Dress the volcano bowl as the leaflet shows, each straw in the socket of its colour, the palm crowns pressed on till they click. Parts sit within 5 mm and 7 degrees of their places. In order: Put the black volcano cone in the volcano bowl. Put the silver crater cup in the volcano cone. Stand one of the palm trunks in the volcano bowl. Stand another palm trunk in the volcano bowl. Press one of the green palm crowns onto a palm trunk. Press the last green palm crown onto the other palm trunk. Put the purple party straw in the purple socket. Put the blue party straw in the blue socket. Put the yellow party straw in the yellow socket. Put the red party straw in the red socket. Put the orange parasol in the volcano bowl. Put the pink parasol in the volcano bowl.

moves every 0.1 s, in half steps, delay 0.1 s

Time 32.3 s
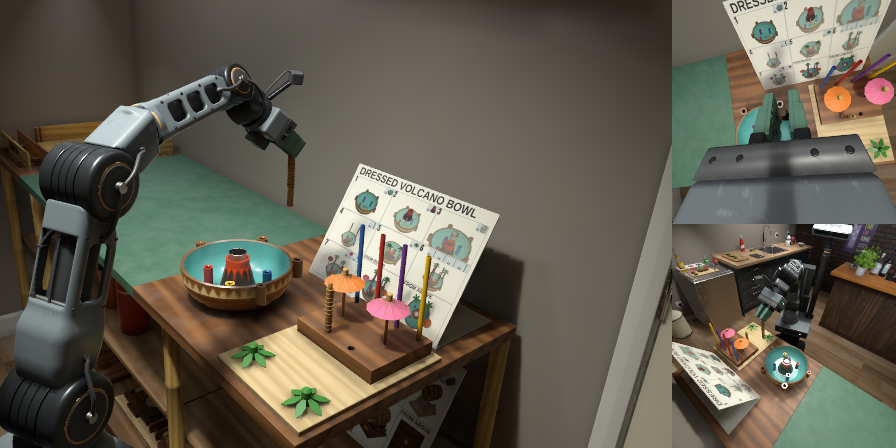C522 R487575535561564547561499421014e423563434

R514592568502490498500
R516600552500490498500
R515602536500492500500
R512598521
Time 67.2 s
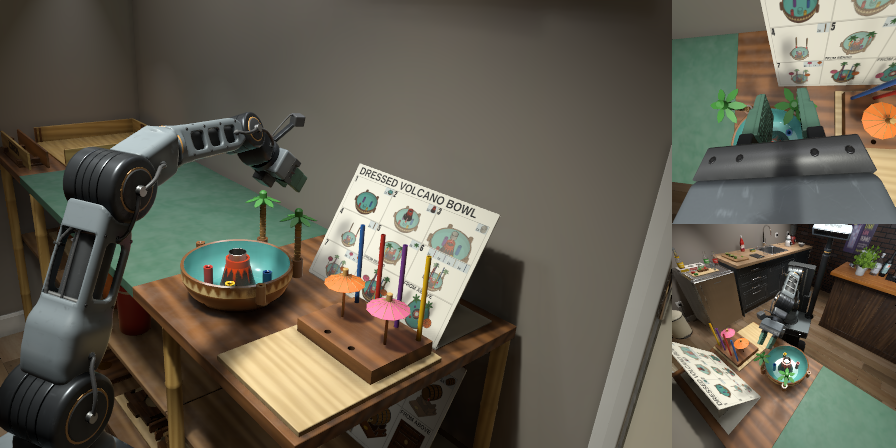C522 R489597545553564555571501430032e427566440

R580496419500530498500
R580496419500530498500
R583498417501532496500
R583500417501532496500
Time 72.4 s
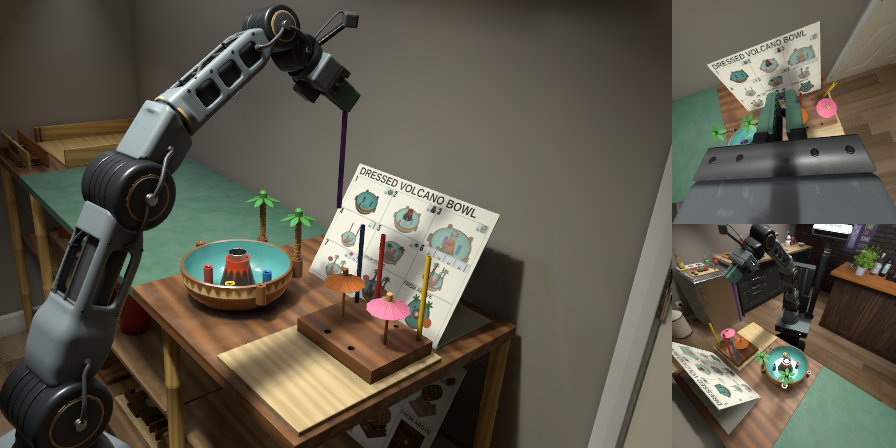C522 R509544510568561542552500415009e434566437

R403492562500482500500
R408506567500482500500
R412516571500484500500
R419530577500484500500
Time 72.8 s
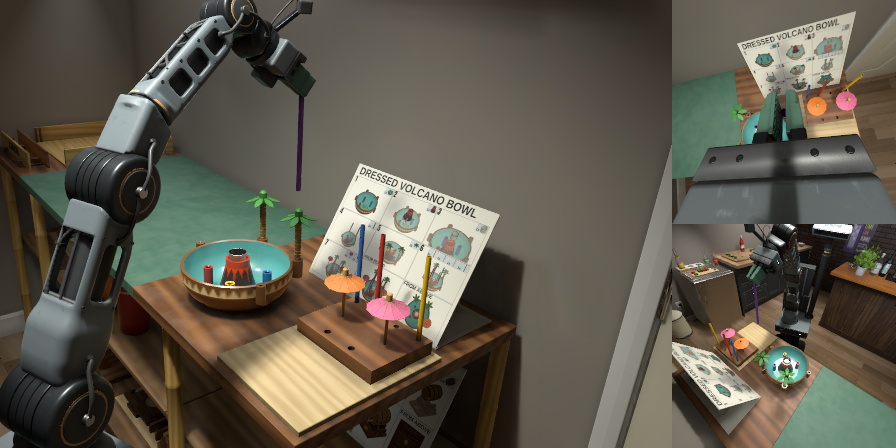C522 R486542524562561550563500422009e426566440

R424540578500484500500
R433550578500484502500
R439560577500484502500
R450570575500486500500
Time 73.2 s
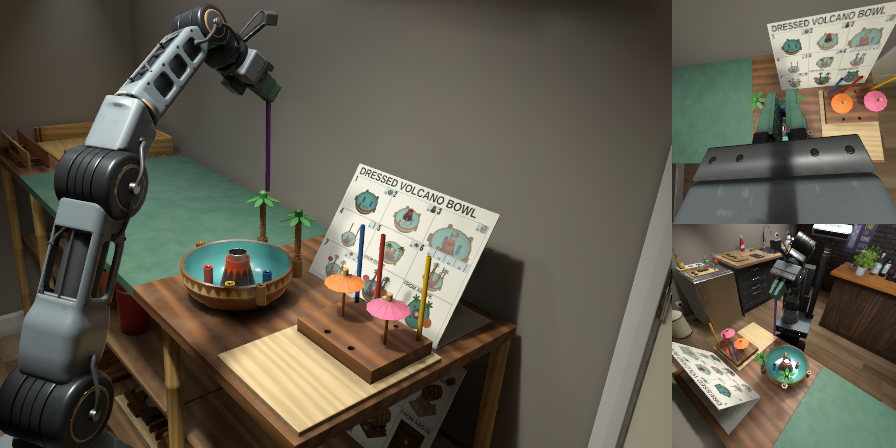C522 R471551540556561556571500430009e422567444

R455576570502488500500
R462584566502488500500
R469592561500488500500
R478598548500492500500
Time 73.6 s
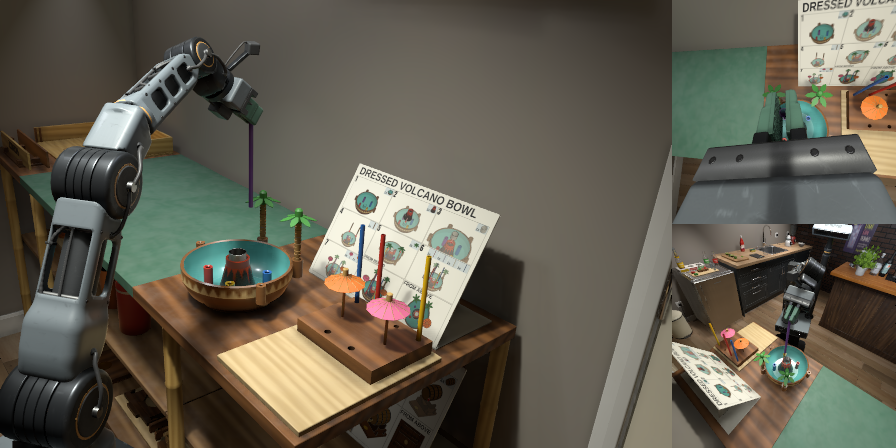C522 R461568555550561561577500437009e420568447

R484602539500494500500
R488596526500494500500
R494586517
R498566508
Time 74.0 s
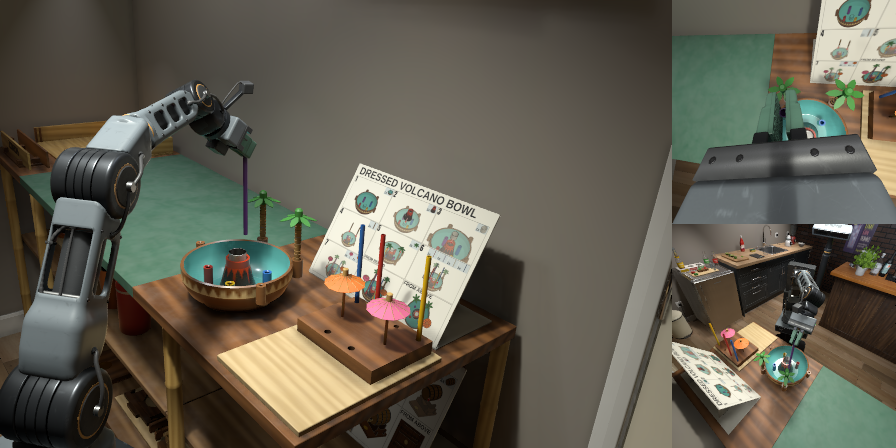C522 R458589562548561563580500440009e419568447

R500546502
R498522500
R500506500
R500500500
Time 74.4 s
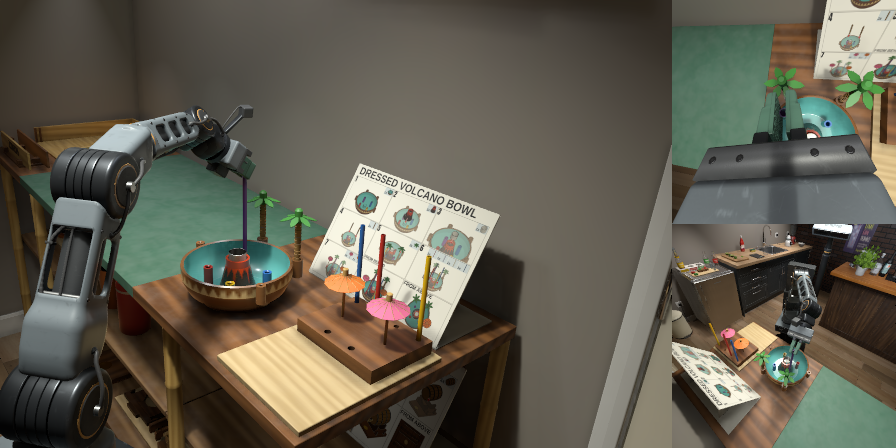C522 R458597563548561564580500440009e419568447

hold
hold
R500504498500500502500
R500510498
R500514498
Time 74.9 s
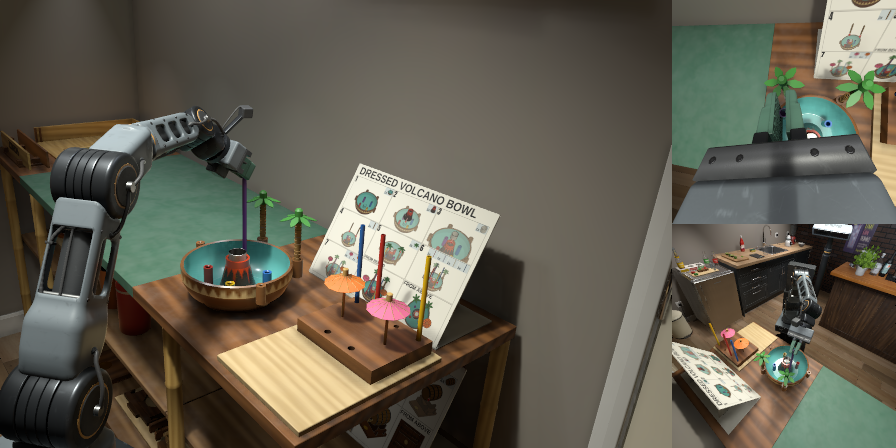C522 R458598563547561563580500440009e419568447

R500516500
R500524500
R500534500
R500542500
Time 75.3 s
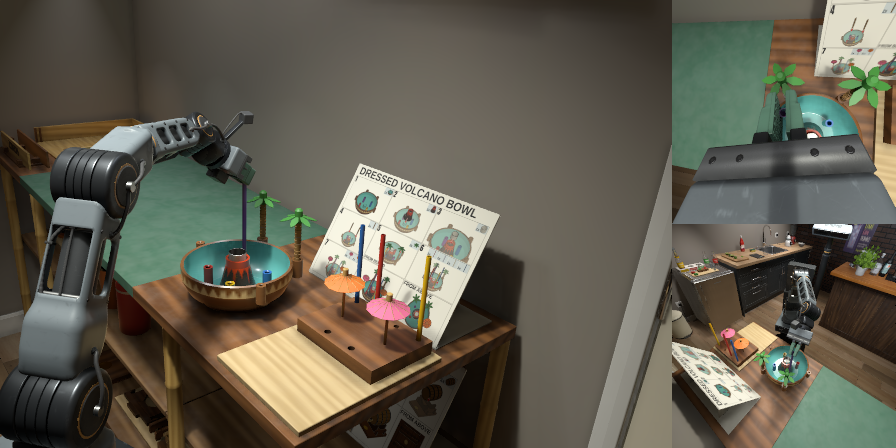C522 R458601563547561563580501440009e419568447

R500542500
R500536500
R500528498
hold
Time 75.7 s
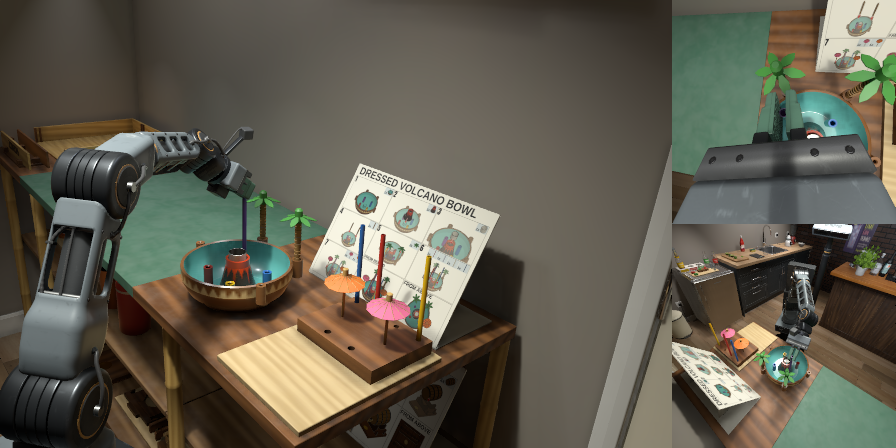C522 R458610563547561564580501440009e419568448

hold
R500500500
hold
R500500500500500500520
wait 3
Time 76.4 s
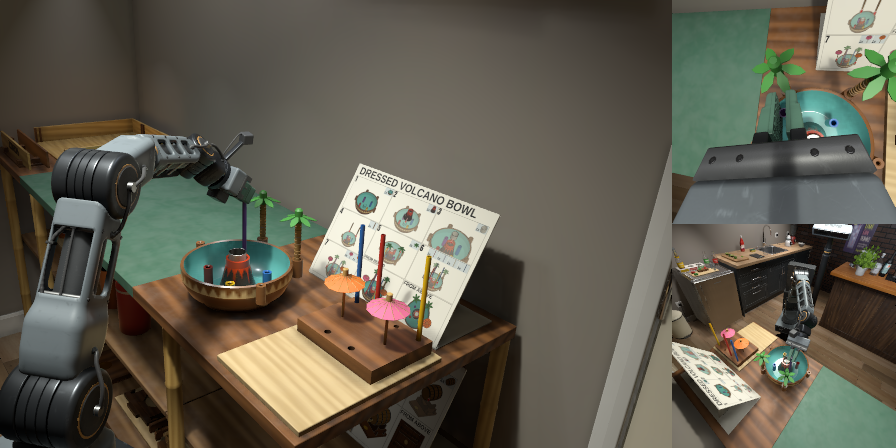C522 R458611562547561564580501440009e419568448

hold
hold
hold
hold
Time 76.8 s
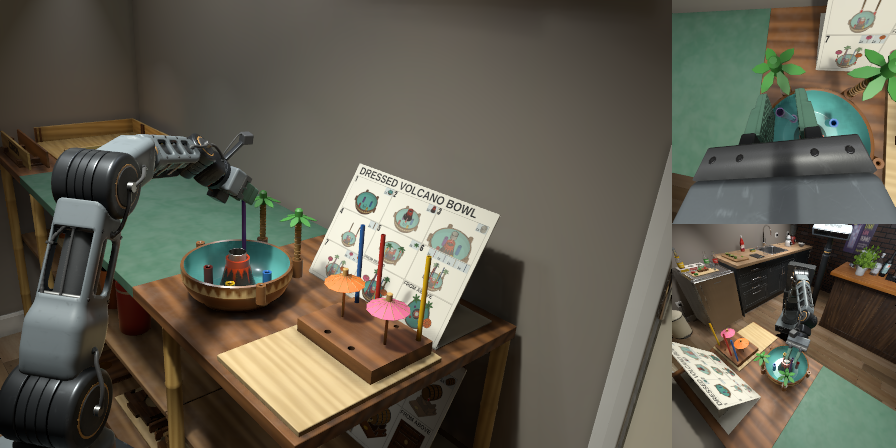C522 R458611562547561564580501440029e419568448

R500498500
R495488493
R491476486
R486462479
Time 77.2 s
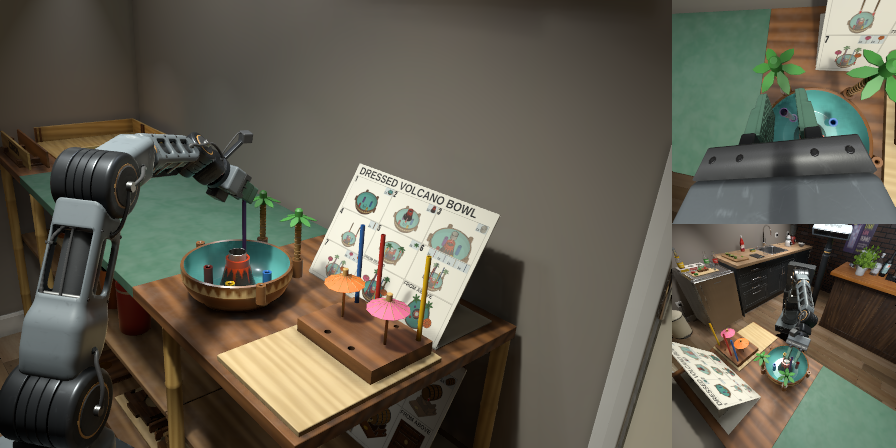C522 R457609561547561564580501440029e419567446

R487454473500500500503
R509452465500502500500
R536458454500504502500
R566468448500508502500
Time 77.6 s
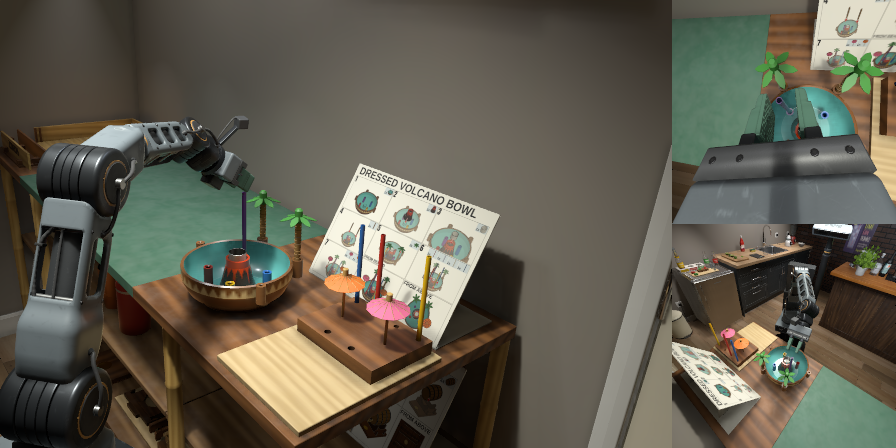C522 R459599554548561563579501439030e419564439

R583476444500512500500
R592482442498516500500
R594490442498518500500
R598494443500520500500
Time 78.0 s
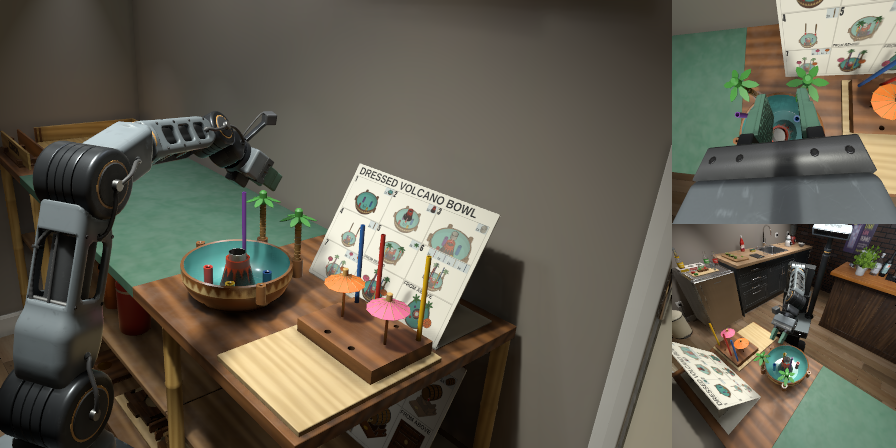C522 R477595542554562557573501431032e421563434

R600498443500520500500
R599500445500520500500
R597504447500520500500
R599510449498518500500
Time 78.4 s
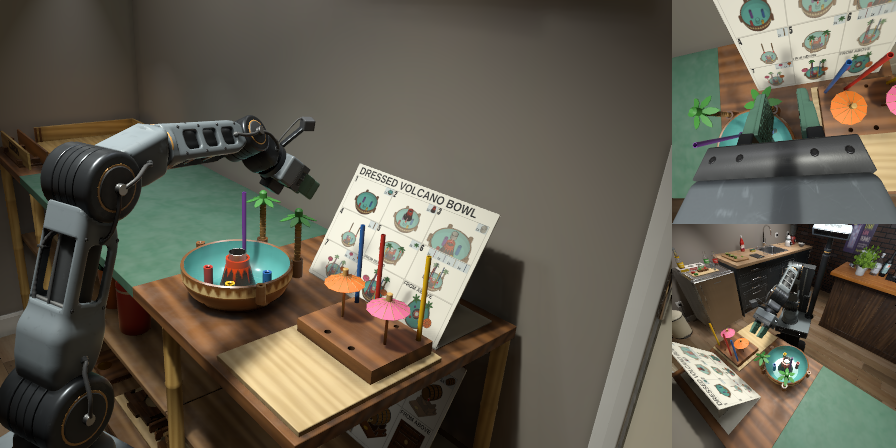C522 R498596531561562549562501422032e425563432

R596516451498514500500
R588524459500510500500
R574532470500508500500
R550532488
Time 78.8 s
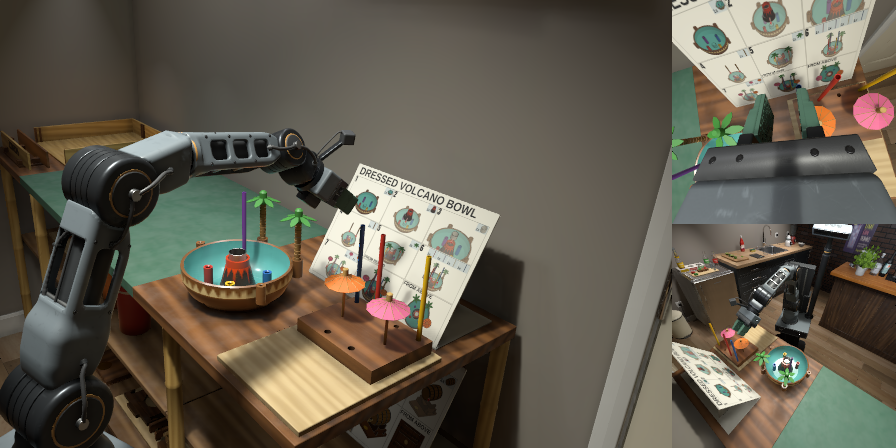C522 R516600522565562544556501417032e431564434

R527528497
R510516502
hold
hold
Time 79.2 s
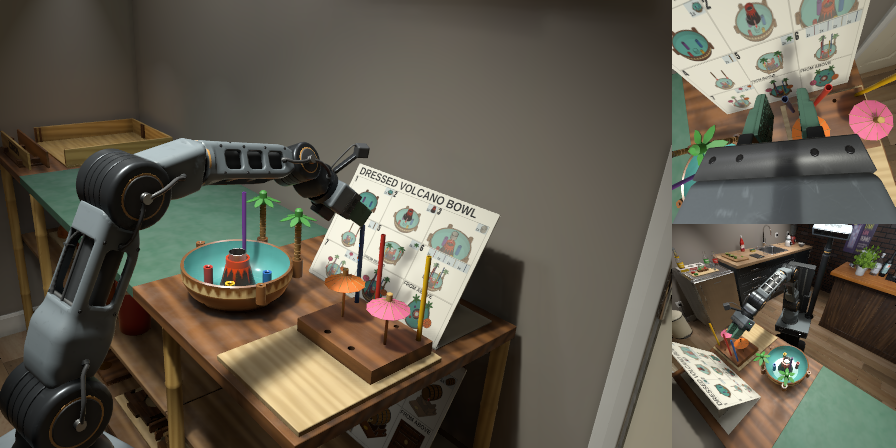C522 R520604522565562543555501417032e433565435

hold
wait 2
R507510504
R514522509500500500490
R518532512
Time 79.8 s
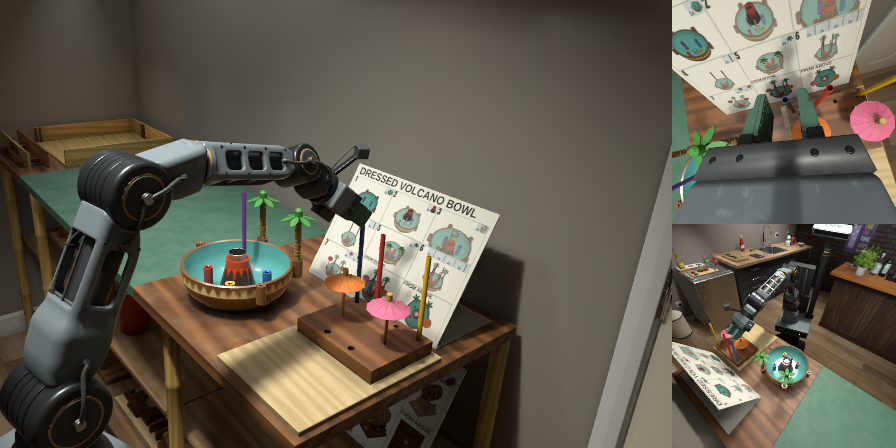C522 R521606523565562543555501417032e435566437

R516532512
R514526509
R513520507
R507510504
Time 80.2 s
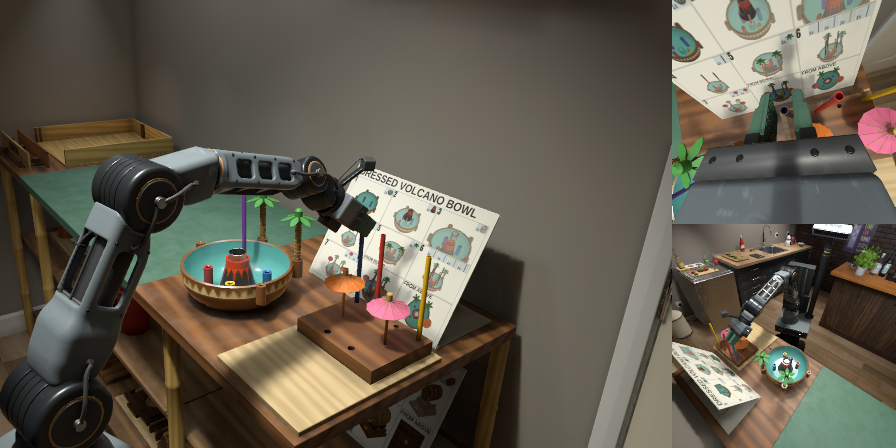C522 R525612525565562543555501417022e437568439

hold
hold
R500500500500500500484
hold
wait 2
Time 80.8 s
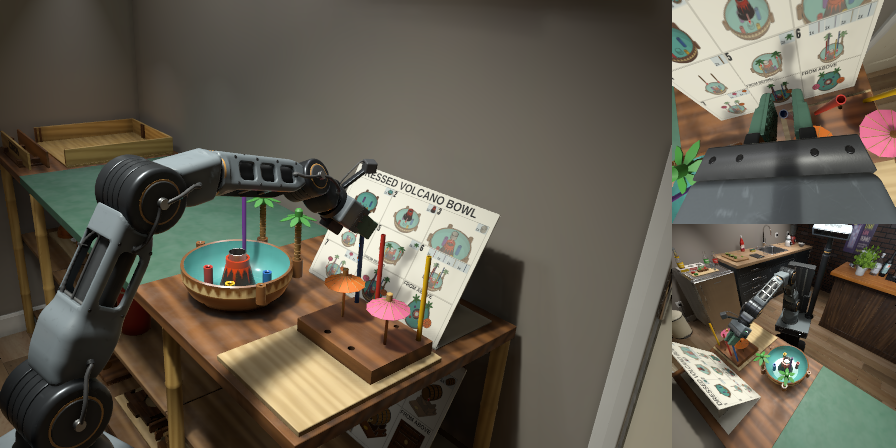C522 R525613525565562543555501417013e438569440

hold
hold
R500498500
R500486500
R500470500
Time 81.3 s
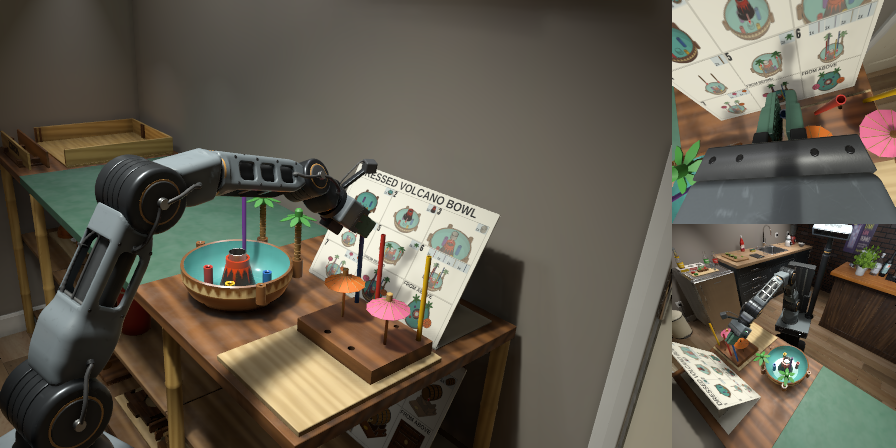C522 R525612525565562543555501417009e438569440

R498454498
R498440500
R498424500
R496410499
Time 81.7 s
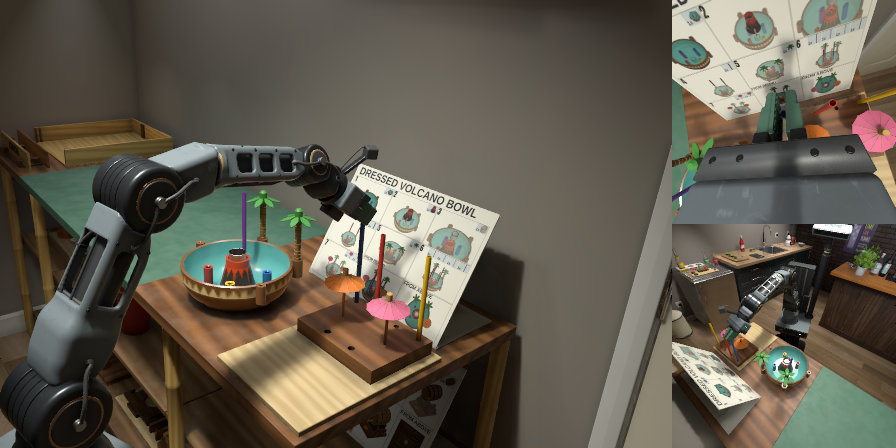C522 R525602525565562543555501417009e437568439

R488398498500498500500
R480392498500496500500
R472390498500494500500
R464394497500494500500
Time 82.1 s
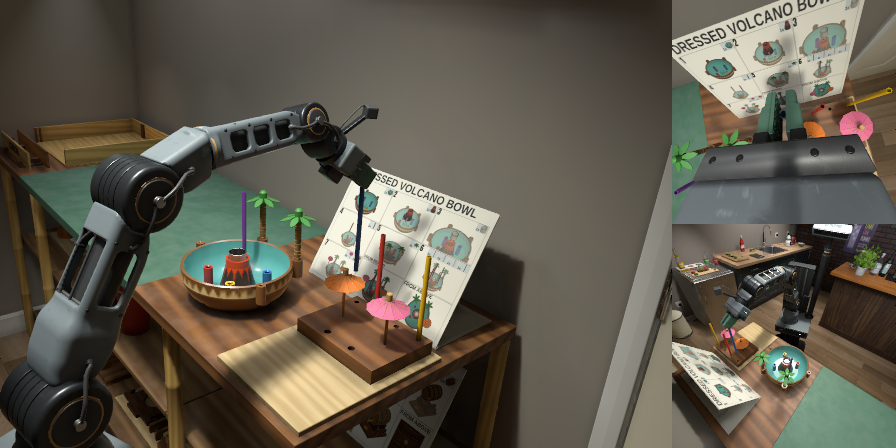C522 R522580525564562545557501418009e437568439

R453398498500494500500
R442402502502492498500
R431410508502490500500
R422420512500490500500
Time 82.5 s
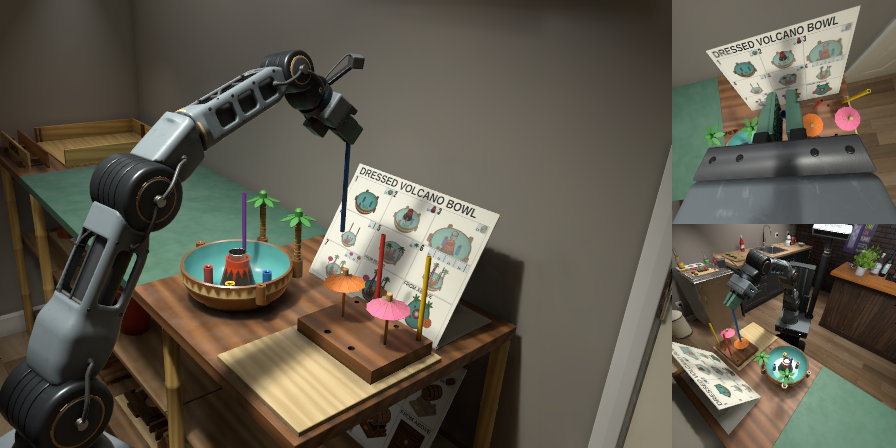C522 R511559525562562549561501421009e435568441

R413438525498490500500
R407458536500490500500
R407492546500492500500
R412524551500492500500
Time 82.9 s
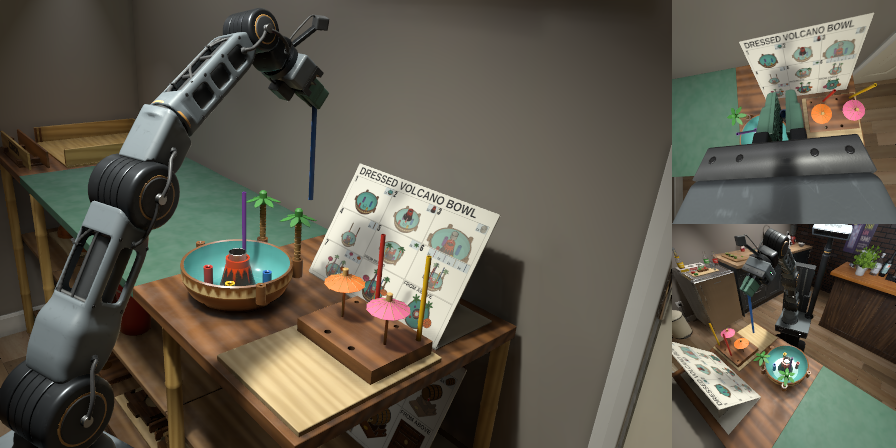C522 R492547530558562553567501425009e431569446

R426556550500490500500
R444580543500490500500
R462598535500492500500
R473606529500492500500
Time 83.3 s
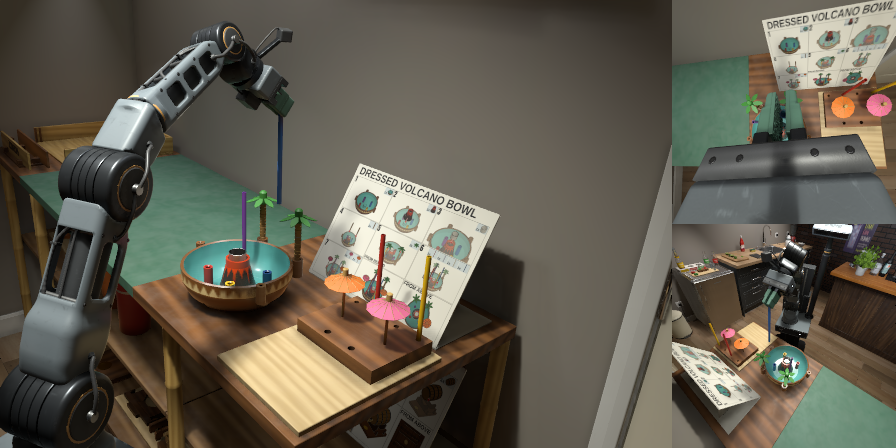C522 R478560540555562556571500430009e423565439

R481610521
R487610514500494502500
R492602509
R495590505
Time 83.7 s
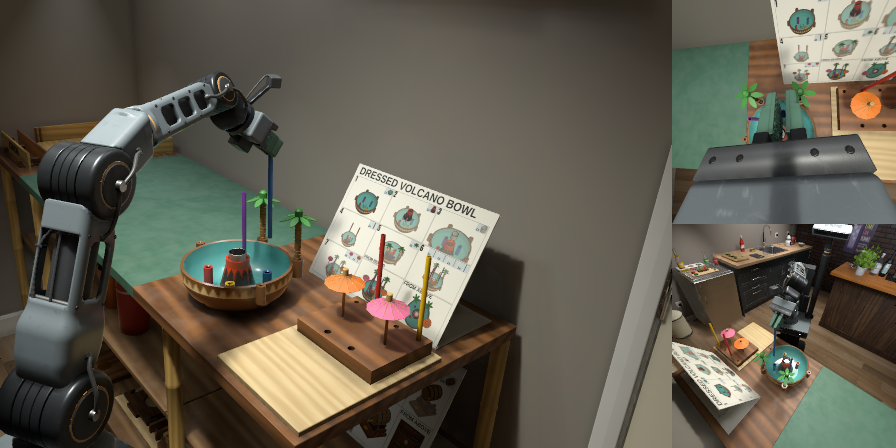C522 R474583544552562558574500433009e421563435

R498566502500498500500
R500546500
R500524498
hold
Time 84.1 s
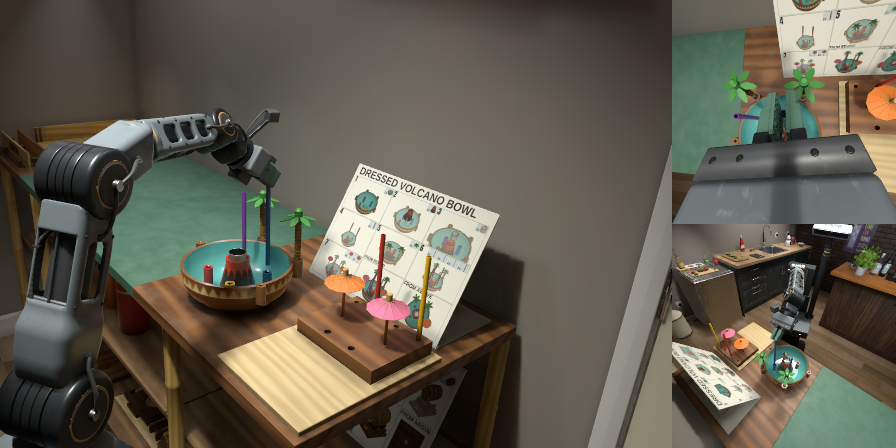C522 R474596544552562559575500434009e421563434

hold
hold
R502506500
R502512502
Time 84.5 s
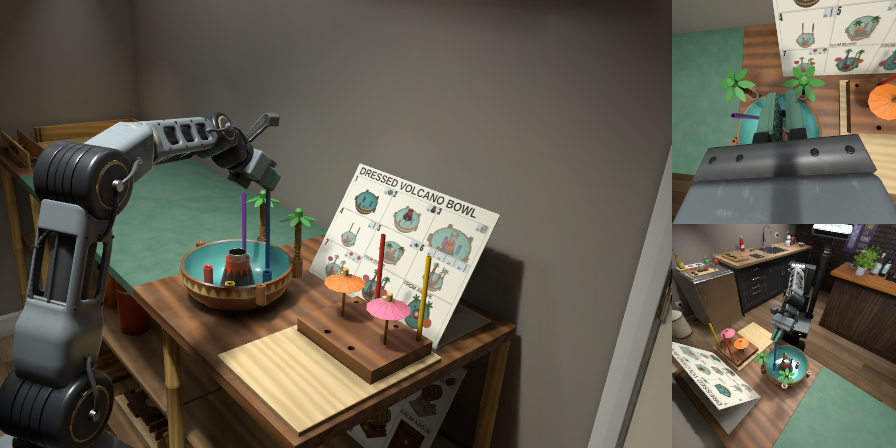C522 R473597544552562559575500434009e421563434

R502514502
R500516500
R498524498
R500532500
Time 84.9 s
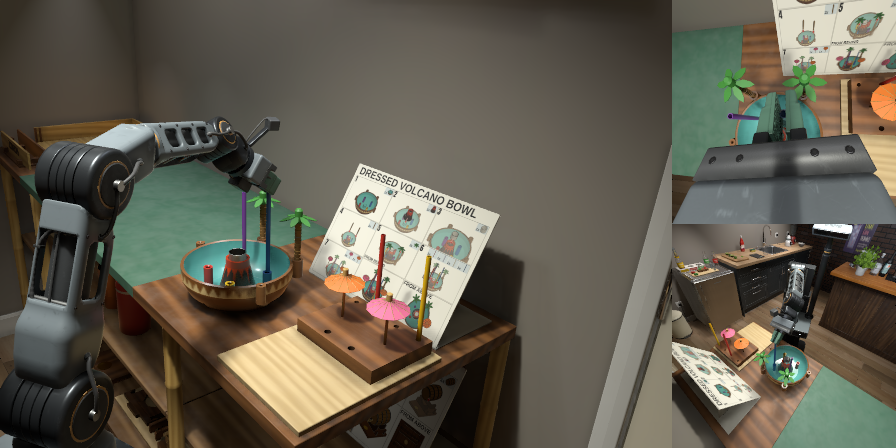C522 R474599545552562559575501434009e421563435

R500540502
R500546500
R500540500
R500528500
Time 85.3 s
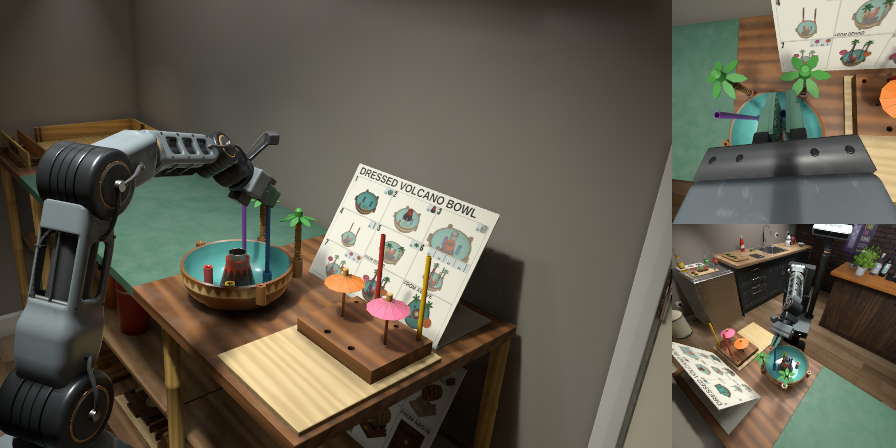C522 R474607544552562559575500434009e421563435

R500514498
hold
hold
hold
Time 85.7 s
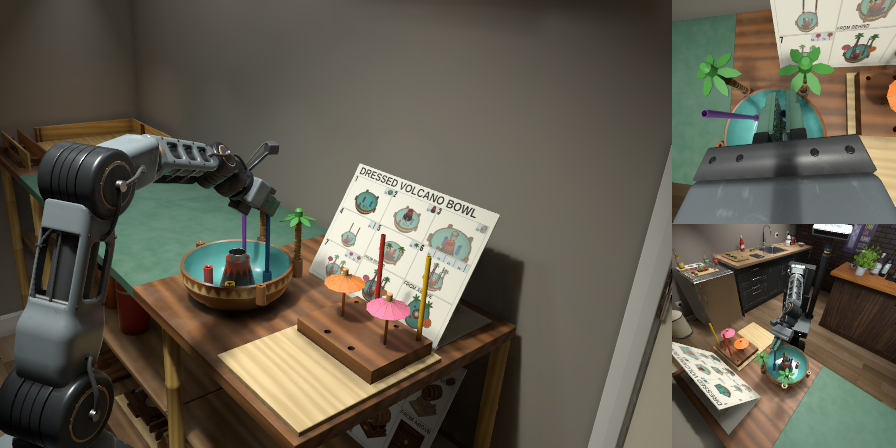C522 R474611544552562559575501434009e421563436

R500502500500500500520
hold
hold
hold
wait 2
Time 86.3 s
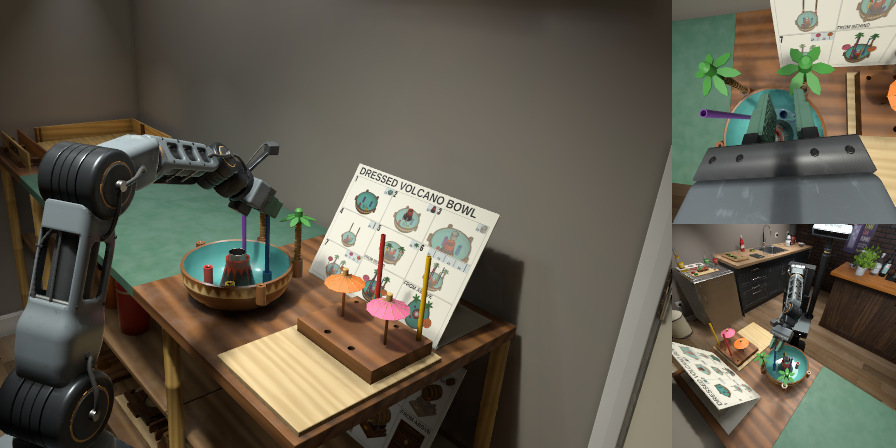C522 R474611544552562559575501434029e421563436

R496492497
R491480492
R487464483500500500503
R485454476
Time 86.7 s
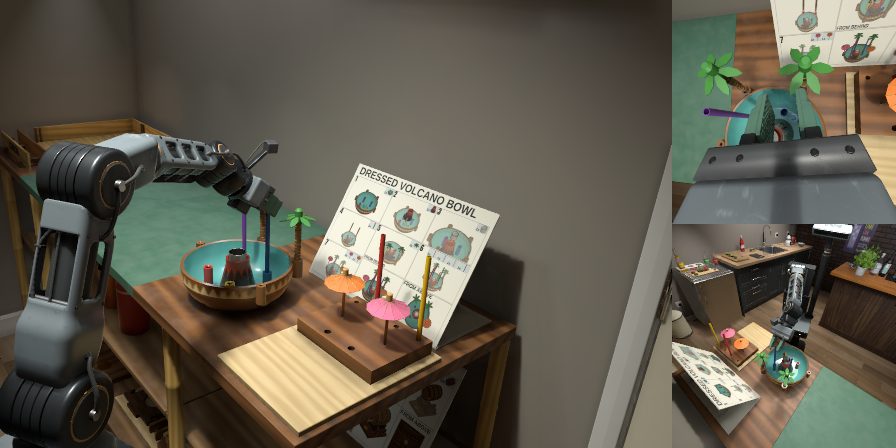C522 R472609543552562559575501434029e420562433

R499452465500502500500
R528456455500504500500
R559464445500508500500
R581474435500514502500
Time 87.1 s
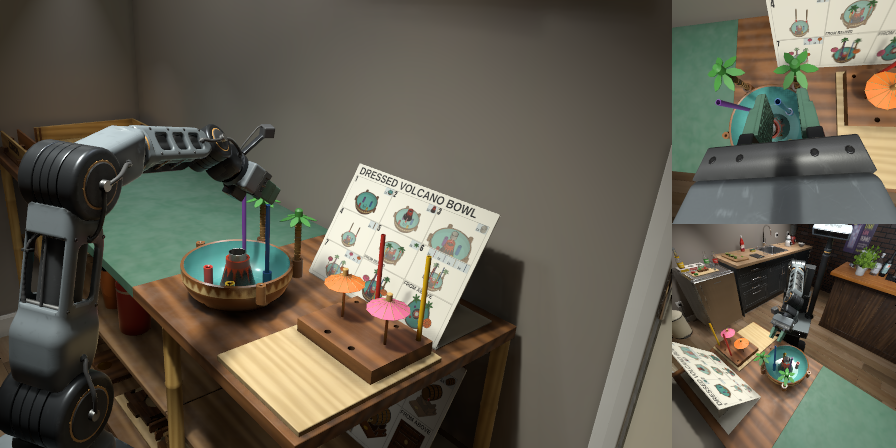C522 R475599535553562558574501432032e419560426

R592482431500520502500
R596488430500524500500
R598492433500528500500
R600494433498530500500
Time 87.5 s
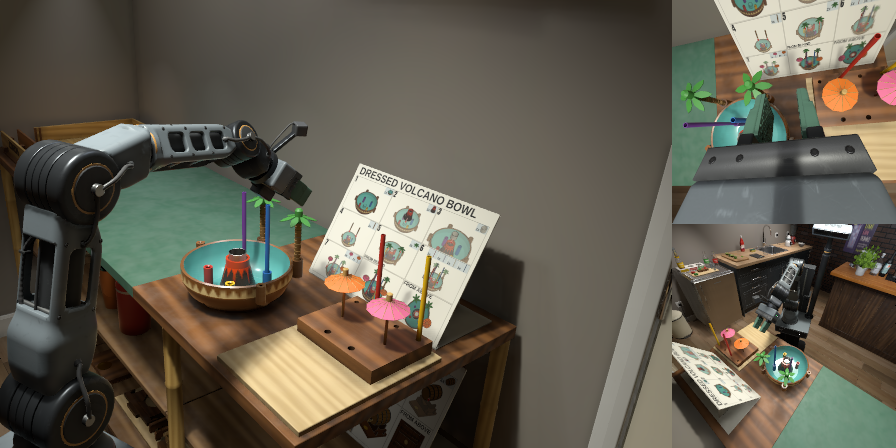C522 R494596521560563550563501422032e421560424

R600498433498532502500
R600500433500532500500
R600502433500530500500
R600506433498530500500
